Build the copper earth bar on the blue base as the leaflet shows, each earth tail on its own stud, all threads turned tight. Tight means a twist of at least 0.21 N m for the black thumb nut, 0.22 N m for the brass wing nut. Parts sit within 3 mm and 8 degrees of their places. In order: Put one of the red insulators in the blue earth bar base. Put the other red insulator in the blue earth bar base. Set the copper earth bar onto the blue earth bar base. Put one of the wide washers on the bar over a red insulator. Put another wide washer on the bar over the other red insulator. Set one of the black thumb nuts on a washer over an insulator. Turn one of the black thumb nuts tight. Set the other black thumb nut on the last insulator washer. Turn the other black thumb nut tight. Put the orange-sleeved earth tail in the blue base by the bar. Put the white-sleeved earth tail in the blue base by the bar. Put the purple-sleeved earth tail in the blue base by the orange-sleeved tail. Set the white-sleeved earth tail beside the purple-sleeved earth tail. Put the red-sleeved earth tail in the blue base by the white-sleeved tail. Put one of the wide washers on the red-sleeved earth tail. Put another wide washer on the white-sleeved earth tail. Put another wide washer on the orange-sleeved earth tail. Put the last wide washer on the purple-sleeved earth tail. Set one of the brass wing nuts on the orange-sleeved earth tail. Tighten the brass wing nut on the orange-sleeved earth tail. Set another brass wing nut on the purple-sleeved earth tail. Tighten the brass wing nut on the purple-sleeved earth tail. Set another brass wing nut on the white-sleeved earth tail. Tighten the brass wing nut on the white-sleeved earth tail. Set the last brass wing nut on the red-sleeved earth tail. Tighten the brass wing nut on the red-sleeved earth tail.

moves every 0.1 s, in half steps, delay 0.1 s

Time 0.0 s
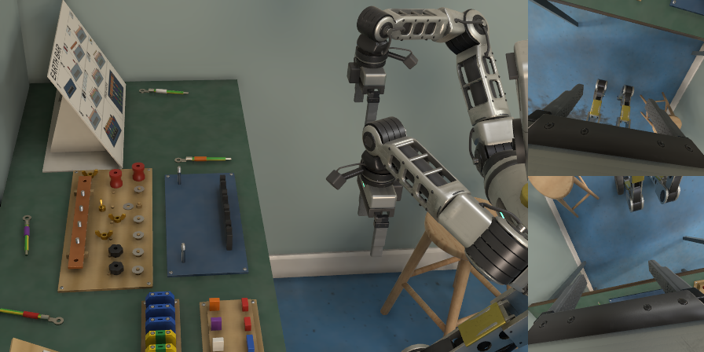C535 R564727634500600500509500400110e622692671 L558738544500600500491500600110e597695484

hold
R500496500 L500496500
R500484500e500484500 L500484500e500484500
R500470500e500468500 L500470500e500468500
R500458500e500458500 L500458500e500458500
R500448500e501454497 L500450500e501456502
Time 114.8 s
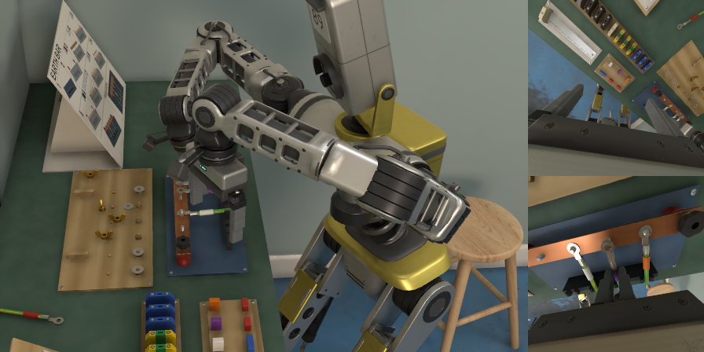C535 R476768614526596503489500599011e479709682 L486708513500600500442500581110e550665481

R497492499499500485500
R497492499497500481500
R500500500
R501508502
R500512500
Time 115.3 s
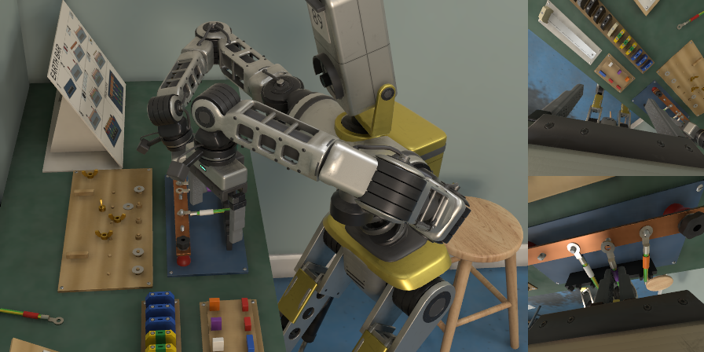C535 R476767614536593501489503599011e478709681 L486708513500600500442500581110e550665481

R500512500
R500512500
R500512500
R498512501
R498512501
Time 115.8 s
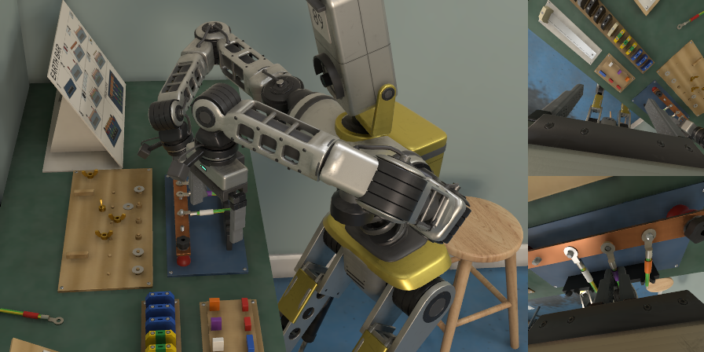C535 R476770614536593501489503599011e478710681 L486708513500600500442500581110e550665481

R498510501500502500500
hold
hold
R500502500501500502515
hold
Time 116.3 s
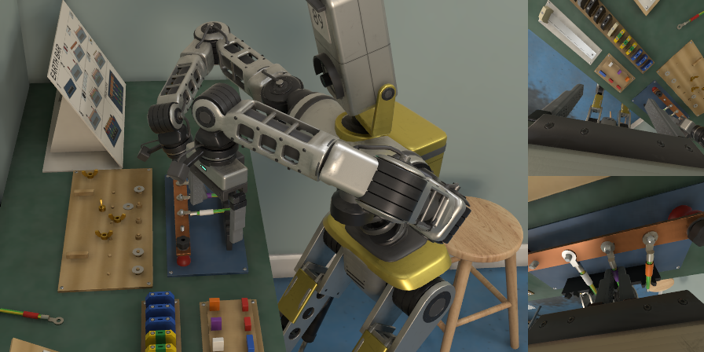C535 R476771614536593501489503599011e478710681 L486708513500600500442500581110e550665481

hold
hold
hold
hold
R500500500
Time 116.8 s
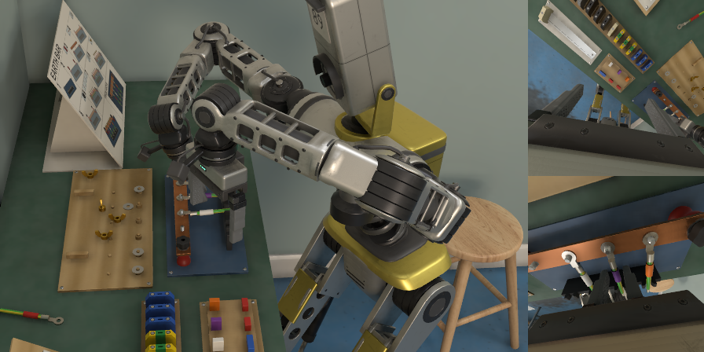C535 R476772614536593501489503599026e478710681 L486708513500600500442500581110e550665481

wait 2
R496486500
R491472496496500500500
R491462475473504501500
R496464454448508505500
R507494446438510506500
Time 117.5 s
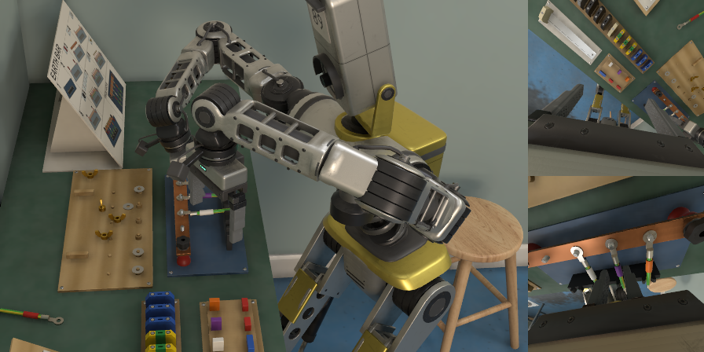C535 R474767611535593493490511599026e480709683 L486708513500600500442500581110e550665481

R513524448441510504500e559492525
R512530464462506502500
R508524482
R510520488
R508520489
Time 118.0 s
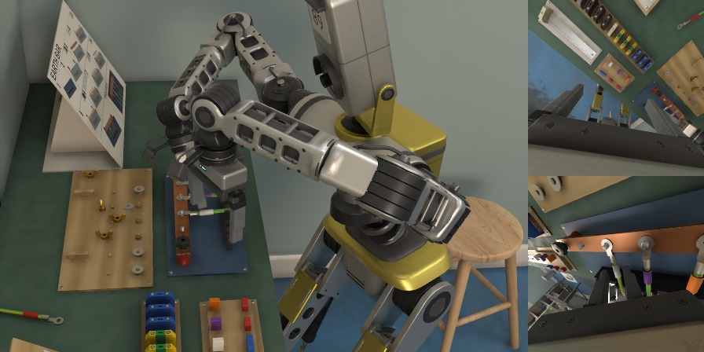C535 R476770601531584455495548588026e491706688 L486708513500600500442500581110e550665481

R505516493
R504510495500500500483
R504506498
hold
hold
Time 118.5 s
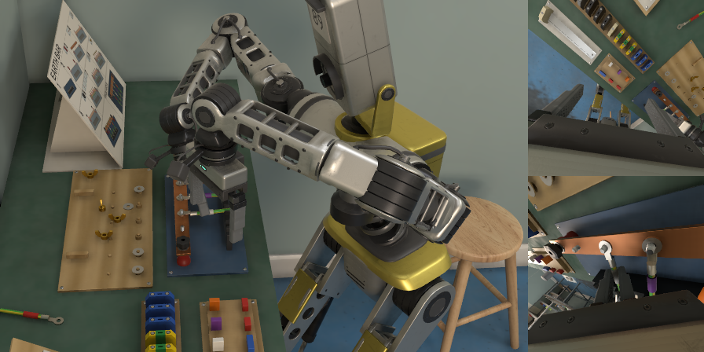C535 R478773599531584455495548588011e489707687 L486708513500600500442500581110e550665481

hold
R500502500500500500497
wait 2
R500492500
R500480500
R500466500
R500458504502500499500
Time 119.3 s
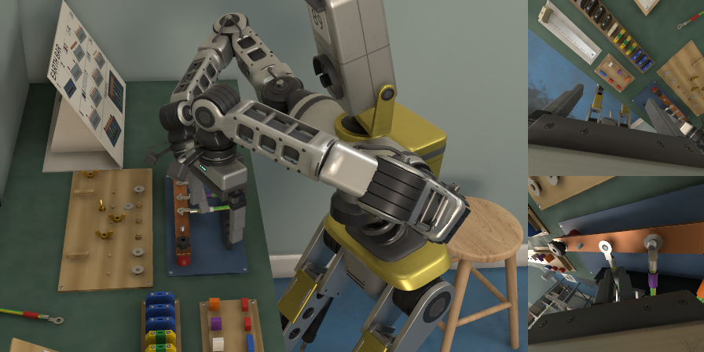C535 R478770599531584455495548588011e489707687 L486708513500600500442500581110e550665481

R497456524507500501500
R494458553511500503500
R492466586516500505500e573492522
R491476611518498504500e585490518
R492488625521498505500e588482512
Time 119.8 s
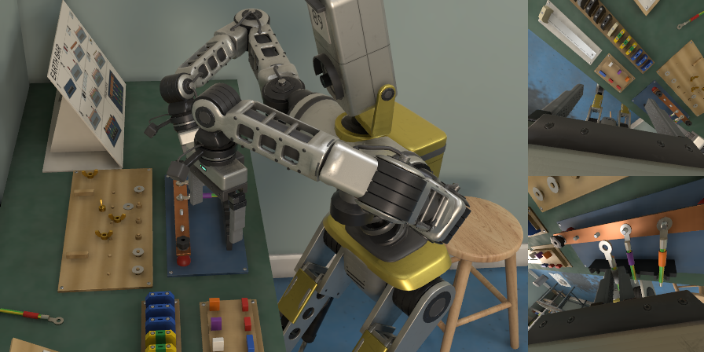C535 R476759616528589465494538592011e505704692 L486708513500600500442500581110e550665481

R491498632522498504500e583480508
R492508634522498504500e576484502
R492516634523498506500e567484498
R492526634523498506500e554486496
R492536629523498506500e540486494
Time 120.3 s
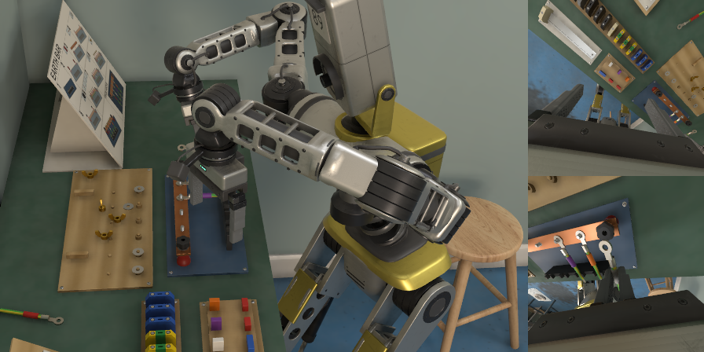C535 R474762651524596484491519598011e525700692 L486708513500600500442500581110e550665481

R493554619523498506500e525492496
R496568602522498504500
R497574570518498504500
R498570539515498503500
R498552517511498503500
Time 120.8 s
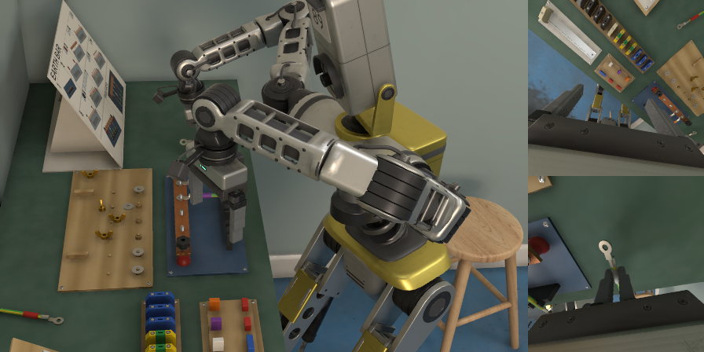C535 R473778673521598501490502599011e527699692 L486708513500600500442500581110e550665481

R498532505
R499518503e496510502
R500512500500500500524
R500506500
hold
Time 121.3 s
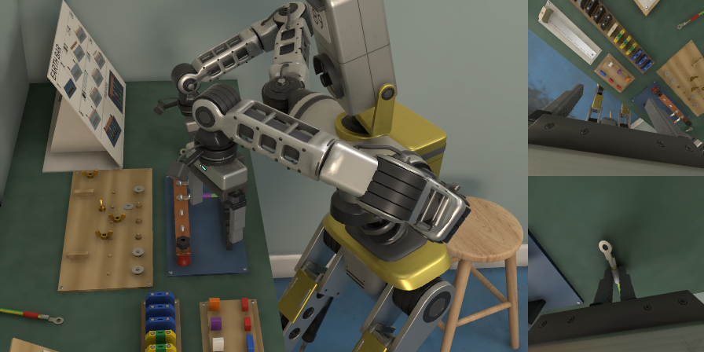C535 R473784674520598503489499599035e525700692 L486708513500600500442500581110e550665481

hold
hold
hold
hold
hold
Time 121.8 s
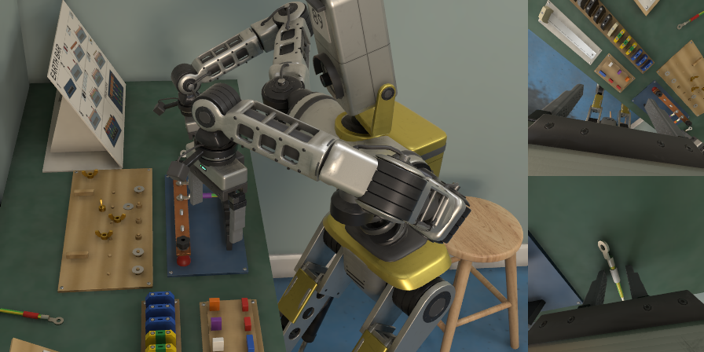C535 R473784674520598503489499599035e525700692 L486708513500600500442500581110e550665481

R486498494499500507500
R469496489499500514500
R456494485497500520500
R450494483496500522500
R456494485497500520500
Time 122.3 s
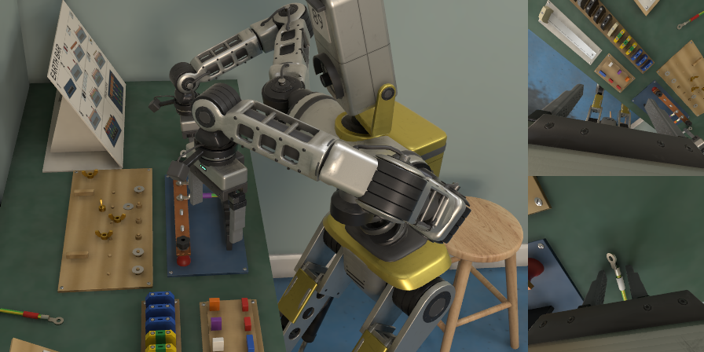C535 R466783672509600501489500599035e525701692 L486708513500600500442500581110e550665481

R468494487499498514500e501514502
R484496488
R497500486499500503500
R502502483
R504500482
